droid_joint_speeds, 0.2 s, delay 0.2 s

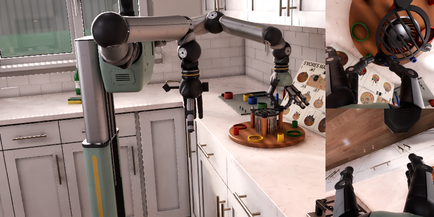R joints 157 74 -146 140 -85 17 59, 338 -359 192, 0 0 -100, 0 100 0, 126, tips 0 -75 145, 23 74 147, 0 74 147, -23 74 147. L joints 104 -6 -131 44 -68 39 116, 681 49 130, 0 1 -100, -89 46 0, 23, tips 0 22 145, 23 -100 132, 0 -19 147, -23 -102 129. Torso joints 824. Base. Camera 455 -1612 573, -16 95 -26, 99 15 -7

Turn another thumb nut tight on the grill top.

[0.00, 0.01, -0.01, 0.00, 0.00, -0.01, 0.00, 0.00, 0.000, 0.000, 0.000, 0.000, 0.000, 0.000, 0.000, 0.000, 0.000, 0.000, 0.000, 0.000, 0.06, -0.04, -0.19, 0.08, 0.23, 0.15, -2.01, 0.96, 0.000, 0.000, 0.000, 0.000, 0.024, 0.016, 0.000, 0.000, 0.000, 0.000, 0.018, 0.015, 0.003, 0.000, 0.000, 0.00]
